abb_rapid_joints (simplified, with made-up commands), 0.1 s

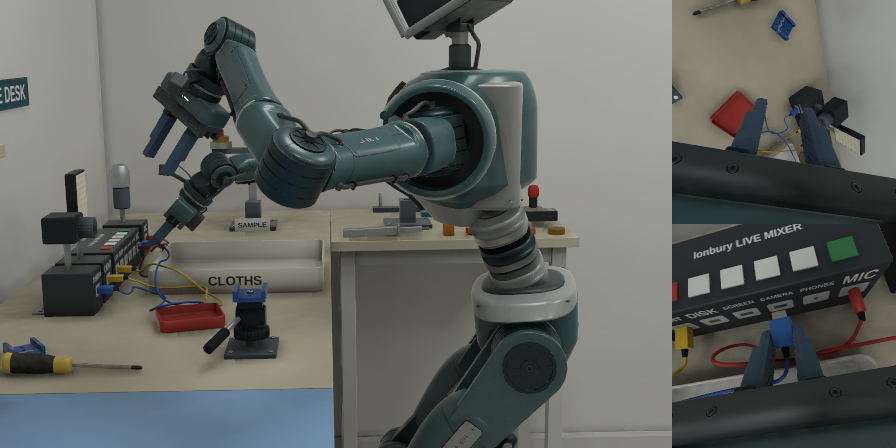R joints 69 36 -76 78 -132 51 38, 678 -186 64, 67 14 -73, 20 -98 1, 20. L joints 82 64 -50 121 -103 99 -62, 463 287 300, 56 -1 -83, 77 -36 53, 36. Torso joints 347. Base. Camera -89 1674 466, 19 -96 -18, -98 -19 -2
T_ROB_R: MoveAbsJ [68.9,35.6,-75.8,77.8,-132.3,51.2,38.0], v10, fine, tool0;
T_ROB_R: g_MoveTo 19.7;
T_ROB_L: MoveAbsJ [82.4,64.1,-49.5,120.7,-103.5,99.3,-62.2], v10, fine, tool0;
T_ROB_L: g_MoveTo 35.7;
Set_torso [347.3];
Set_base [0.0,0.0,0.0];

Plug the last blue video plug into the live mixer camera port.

T_ROB_R: MoveAbsJ [68.2,33.8,-76.0,74.3,-132.6,49.2,36.9], v150, fine, tool0;
T_ROB_R: g_MoveTo 0.0;
